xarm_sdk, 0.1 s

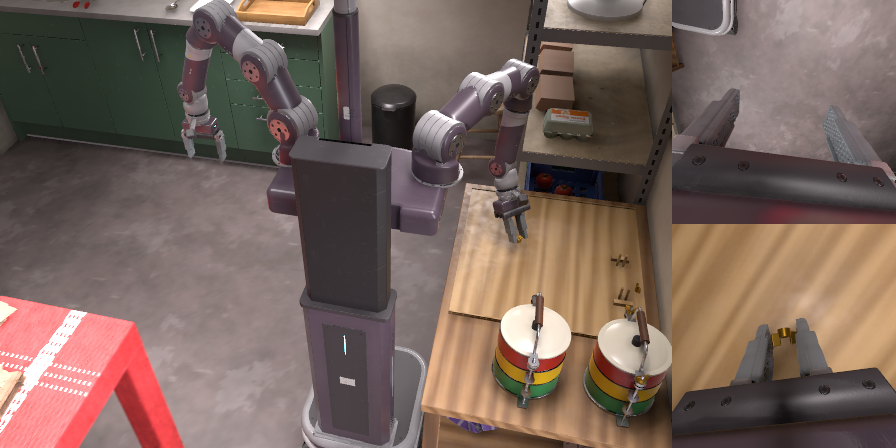R 236 -419 61, -36 -34 -87, -67 74 -1, 28. L 174 529 266, 0 0 -100, 0 100 0, 94. Base. Camera -1248 -347 1396, 71 24 -67, 27 -96 -5
right.set_servo_cartesian([235.8, -419.4, 61.3, -179.1, -29.5, -138.1])
right.set_gripper_position(255)
left.set_servo_cartesian([173.9, 529.0, 265.9, -179.9, -0.1, 180.0])
left.set_gripper_position(850)
base.move(0.0, 0.0, 0.0)

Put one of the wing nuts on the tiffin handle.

right.set_servo_cartesian([240.7, -417.9, 61.4, -179.5, -17.0, -138.0])
right.set_gripper_position(0)
left.set_servo_cartesian([173.4, 528.2, 266.5, -179.9, 0.0, 180.0])
base.move(-0.1, 0.2, 0.0)
